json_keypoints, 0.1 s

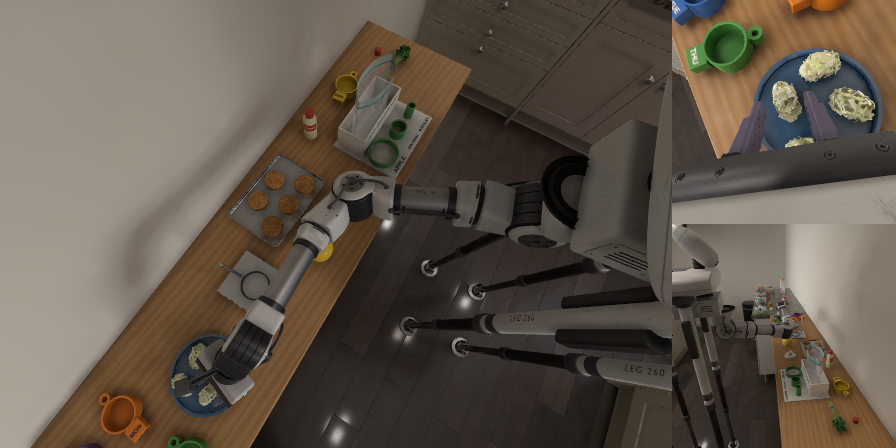R 694 562 971, 26 60 -76, 91 -40 0, 44. Base. Camera 527 347 1700, 10 -30 -95, -91 -41 3
{"arm": {"points": [662.1, 490.0, 1062.1, 664.6, 574.7, 971.4, 723.1, 548.9, 971.4]}, "base": [0.0, 0.0, 0.000]}

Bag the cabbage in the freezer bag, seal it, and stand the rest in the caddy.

{"arm": {"points": [665.9, 498.3, 1041.1, 669.4, 582.3, 950.3, 724.5, 558.6, 950.4]}}
